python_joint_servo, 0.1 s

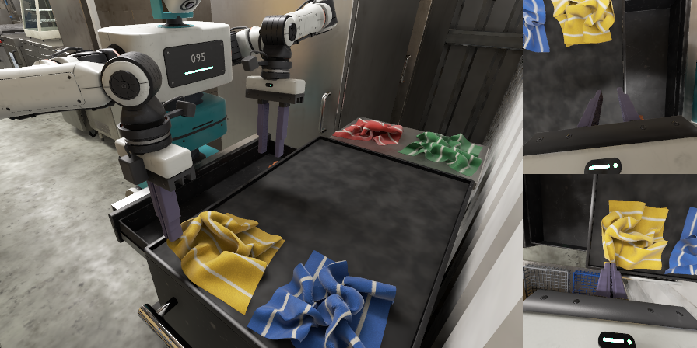R joints 106 69 -97 110 -84 93 -48, 426 -336 1031, 5 1 -100, 100 0 5, 2. L joints 111 16 -97 100 -73 76 -3, 413 -29 1062, 7 -17 -98, -99 -9 -6, 36. Torso joints 400. Base. Camera 780 -538 1382, -52 67 -53, 79 61 0
right.servo_j([1.850, 1.196, -1.696, 1.927, -1.460, 1.619, -0.839])
right.gripper.move(0.002)
left.servo_j([1.936, 0.284, -1.688, 1.747, -1.274, 1.321, -0.052])
left.gripper.move(0.036)
torso.move(0.400)
base.move(0.000, 0.000, 0.000)

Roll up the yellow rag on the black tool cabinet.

right.servo_j([1.881, 1.213, -1.664, 1.896, -1.422, 1.670, -0.880])
right.gripper.move(0.000)
